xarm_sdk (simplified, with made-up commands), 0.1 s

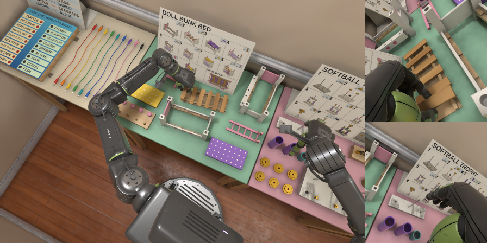R 477 -128 1090, 0 0 -100, 100 0 0, 96, tips 15 -12 123, 21 106 124, 4 106 125, -13 107 122, -28 104 102. L 497 347 830, 0 4 -100, -33 94 4, 6, tips 15 -32 124, 16 -62 126, 7 -44 64, -10 -41 57, -21 -40 52. Base. Camera 108 64 1829, 24 19 -95, 59 -80 -1
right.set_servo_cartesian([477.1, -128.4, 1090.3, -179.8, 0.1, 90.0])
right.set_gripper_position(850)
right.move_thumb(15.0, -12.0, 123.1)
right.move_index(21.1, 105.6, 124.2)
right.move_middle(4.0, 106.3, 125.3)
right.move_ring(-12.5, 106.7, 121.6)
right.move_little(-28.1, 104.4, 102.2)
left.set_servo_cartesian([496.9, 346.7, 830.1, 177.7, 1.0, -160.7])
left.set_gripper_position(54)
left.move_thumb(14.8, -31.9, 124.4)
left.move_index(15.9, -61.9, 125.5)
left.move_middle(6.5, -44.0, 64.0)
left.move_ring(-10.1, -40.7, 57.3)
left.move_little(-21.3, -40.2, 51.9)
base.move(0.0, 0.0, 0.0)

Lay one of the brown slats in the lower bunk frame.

right.set_servo_cartesian([476.9, -128.5, 1090.4, -179.9, 0.0, 90.0])
left.set_servo_cartesian([470.4, 338.2, 868.4, 173.7, 2.5, -161.3])
left.set_gripper_position(0)
left.move_thumb(15.8, -42.9, 121.5)
left.move_index(17.4, -51.3, 122.3)
left.move_middle(6.5, -44.5, 62.9)
left.move_ring(-10.2, -41.3, 56.5)
left.move_little(-20.5, -40.0, 52.1)
base.move(-0.2, 0.1, 0.0)
